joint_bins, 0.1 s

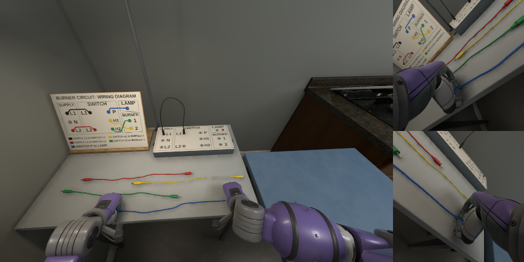R joints 30 47 -70 129 -8 -84 70, 306 -148 -4, 1 -17 -98, 100 5 0, 0, tips 18 37 105, 19 57 107, 7 43 66, -10 41 59. L joints -17 12 8 130 3 -63 3, 288 284 -3, 0 17 -99, -100 -4 0, 0, tips 18 -35 105, 19 -56 107, 7 -44 65, -10 -42 58. Torso joints 511. Base. Head -3 44. Camera 117 -4 570, 72 -4 -69, -5 -100 0

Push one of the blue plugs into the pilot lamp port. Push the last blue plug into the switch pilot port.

129 128 129 130 130 125 127 0 128 128 128 128 128 128 128 128 128 128 128 128 129 128 128 130 128 125 129 0 128 128 128 128 128 128 128 127 127 128 128 128 128 128 128 128 128 128
